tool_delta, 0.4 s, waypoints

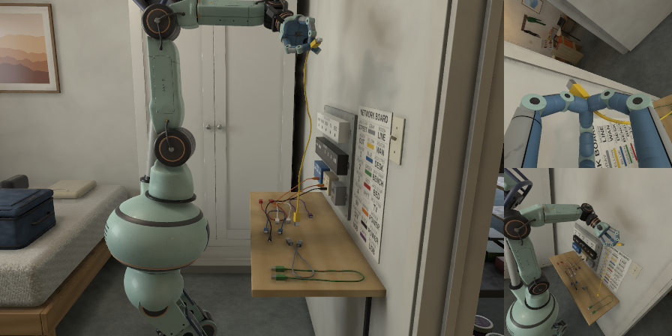R 154 -82 1016, 33 45 -83, -17 90 41, 0, tips 0 -8 131, 8 2 133, -8 2 133. Base. Camera 1344, 0 23 97, 100 -1 0

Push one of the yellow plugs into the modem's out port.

R500500500500500500501t500509493i481492483m519492483 B500500500
